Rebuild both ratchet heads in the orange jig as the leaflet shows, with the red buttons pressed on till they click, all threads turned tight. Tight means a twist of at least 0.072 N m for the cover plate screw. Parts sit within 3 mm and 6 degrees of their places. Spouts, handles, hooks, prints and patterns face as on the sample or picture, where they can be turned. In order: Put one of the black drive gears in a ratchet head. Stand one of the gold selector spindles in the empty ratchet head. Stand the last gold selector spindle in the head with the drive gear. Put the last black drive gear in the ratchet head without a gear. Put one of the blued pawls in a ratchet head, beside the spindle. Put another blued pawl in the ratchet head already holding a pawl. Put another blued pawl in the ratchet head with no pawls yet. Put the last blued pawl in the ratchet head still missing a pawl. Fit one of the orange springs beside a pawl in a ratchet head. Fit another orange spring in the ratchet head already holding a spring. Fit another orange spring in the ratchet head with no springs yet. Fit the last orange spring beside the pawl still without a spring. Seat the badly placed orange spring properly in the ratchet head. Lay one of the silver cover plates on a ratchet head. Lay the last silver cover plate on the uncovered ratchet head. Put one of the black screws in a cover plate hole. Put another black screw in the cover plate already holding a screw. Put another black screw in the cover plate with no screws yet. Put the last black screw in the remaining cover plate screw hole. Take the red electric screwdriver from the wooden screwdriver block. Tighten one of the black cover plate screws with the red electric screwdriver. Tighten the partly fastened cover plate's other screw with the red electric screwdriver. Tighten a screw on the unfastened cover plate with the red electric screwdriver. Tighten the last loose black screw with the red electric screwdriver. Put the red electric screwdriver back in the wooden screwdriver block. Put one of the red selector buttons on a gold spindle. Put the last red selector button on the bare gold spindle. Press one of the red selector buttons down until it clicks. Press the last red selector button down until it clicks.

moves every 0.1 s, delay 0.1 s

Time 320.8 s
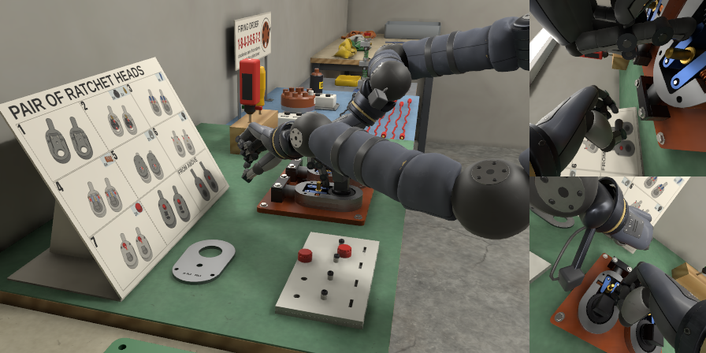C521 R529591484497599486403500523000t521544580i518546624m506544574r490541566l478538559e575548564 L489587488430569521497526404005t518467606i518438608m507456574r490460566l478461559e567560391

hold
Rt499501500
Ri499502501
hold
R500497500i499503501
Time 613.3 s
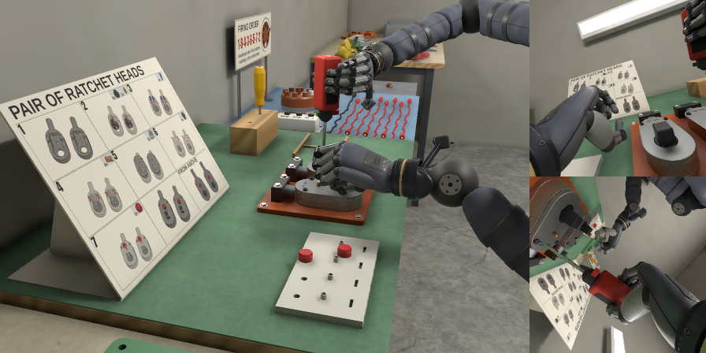C521 R530550514408502461539505408036t515520624i521571625m504570625r487569622l472587610e630522593 L525581462441561552571571498005t518468607i518438608m507457574r490460566l479461560e625609392

hold
hold
Rm501489497r500492498
hold
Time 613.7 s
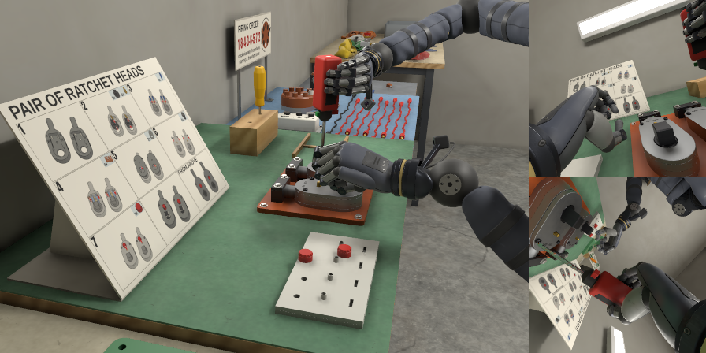C521 R530550514408502461539506408036t514520624i521571625m504571625r487570622l472587610e630522593 L524581462441561552571571498005t518468607i518438608m507457574r490460566l479461560e625609392

R500505501
hold
hold
hold
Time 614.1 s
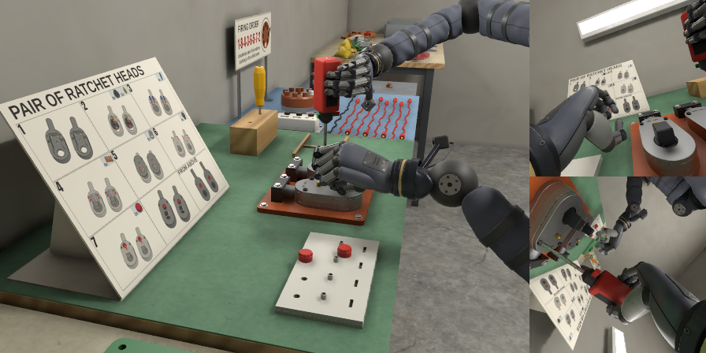C521 R530551515408503461539506408036t515520624i521571625m504571625r487570622l472587610e630522593 L524581462441561552571570498005t518468607i518438608m507457574r490460566l479461560e625609392

R500502500
hold
hold
hold
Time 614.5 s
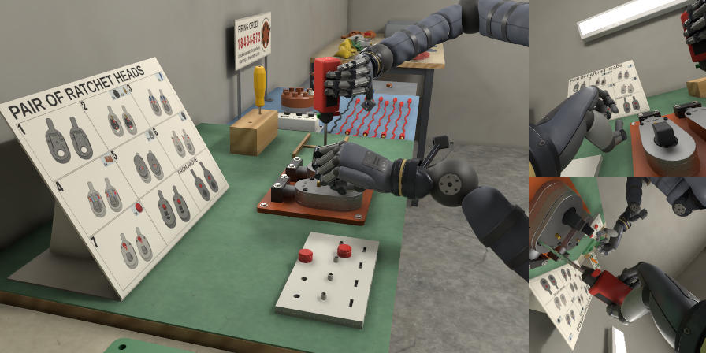C521 R530551515408503461539506408036t515520624i521571625m504571625r487570622l472587610e630522593 L524581462441561552571571498005t518468607i518438608m507457574r490460566l479461560e625609392

R500500500
R500497500
R500493500
R500489500
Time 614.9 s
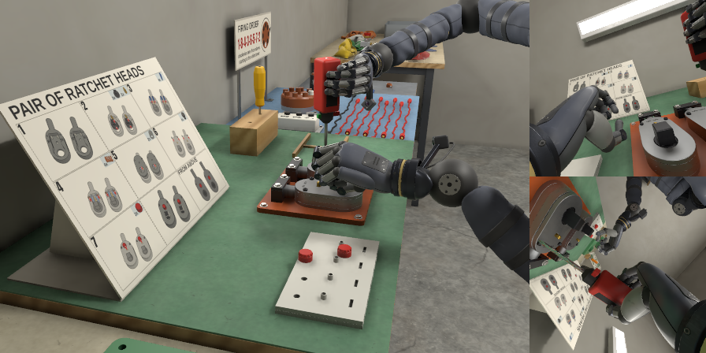C521 R530550515408503461539506408036t516520624i521571625m504571625r487570622l472587610e630521593 L524582462441561552571570498005t518468607i518438608m507457574r490460566l479461560e625609392

R500489500
R500492500
hold
R500498500
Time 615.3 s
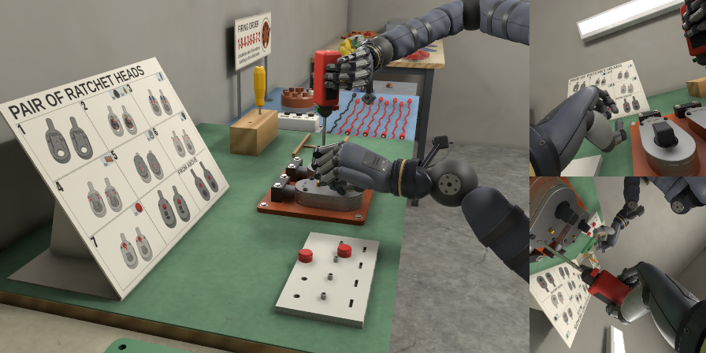C521 R530547515408503461539506408036t516520624i521571625m504571625r487570622l472587610e631520593 L524581462441561552571570498005t518468607i518438608m507457574r490460566l479461560e625609392

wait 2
R501499500
R501499501
R501499501
hold
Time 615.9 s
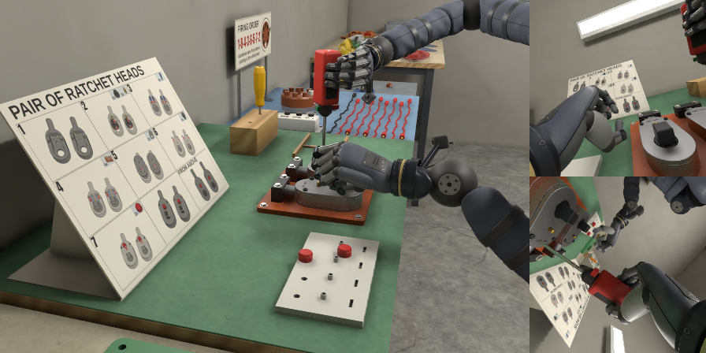C521 R530547515408503461539506408036t516520624i521571625m504571625r487570622l472587610e631520593 L524581462441561552571570498005t518468607i518438608m507457574r490460566l479461560e625609392

hold
R500500500
R500501501
R500503501t501543482r501492498
R501504500
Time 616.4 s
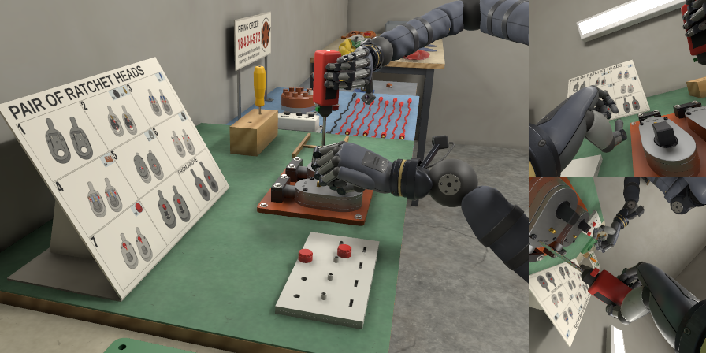C521 R530548516408503461539506408036t516520624i521571625m504571625r487570622l472587610e631520593 L524581462441561552571570498005t518468607i518438608m507457574r490460566l479461560e625609392

R501505500
R500505500
R500504500
R500502499
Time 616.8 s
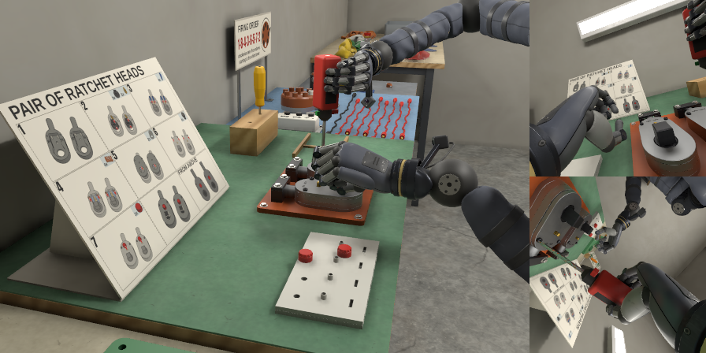C521 R530550516408503461539506408036t516520624i521571625m504571625r488570622l472587610e631521593 L524581462441561552571570498005t518468607i518438608m507457574r490460566l479461560e625609392

R501502500
hold
hold
R500502500
hold
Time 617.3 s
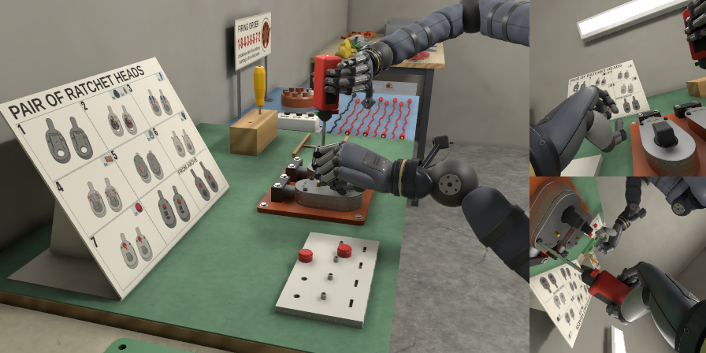C521 R530550515408502461539506408036t515520624i521571625m504571625r488570622l472587610e631522593 L524581462441561552571571498005t518468607i518438608m507457574r490460566l479461560e625609392

hold
hold
hold
hold
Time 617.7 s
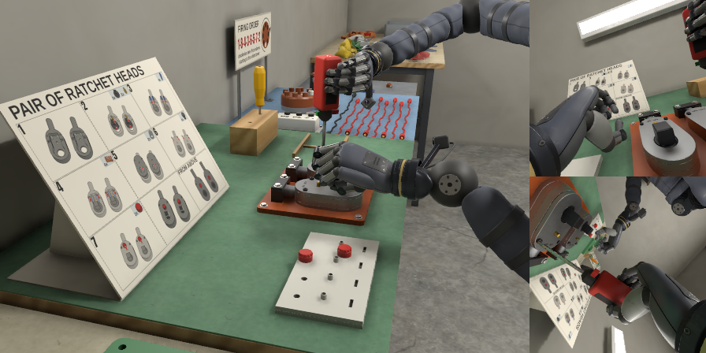C521 R530550515408502461539506408036t515520624i521571625m504571625r488570622l472587610e631522593 L524581462441561552571571498005t518468607i518438608m507457574r490460566l479461560e625609392

hold
hold
hold
hold
